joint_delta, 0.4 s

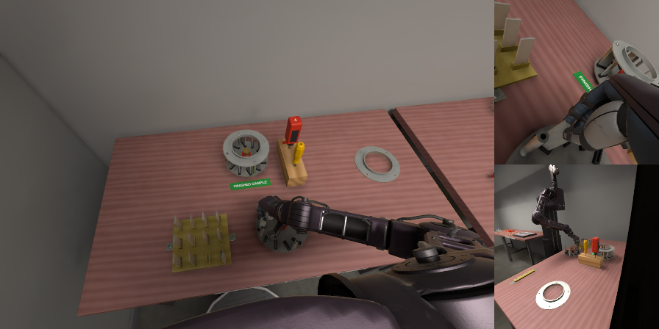R joints 12 48 -61 106 10 -39 53, 361 -133 94, -5 11 -99, 95 32 -2, 0, tips 12 34 104, 19 46 105, 5 45 105, -9 36 47, -18 35 42. Torso joints 908. Base. Head -14 56. Camera 119 -20 797, 54 -13 -83, -23 -97 0

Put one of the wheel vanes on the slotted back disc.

R436473530516349479525500t501513495i500493497m500493497r500500500l500500500 B500500500
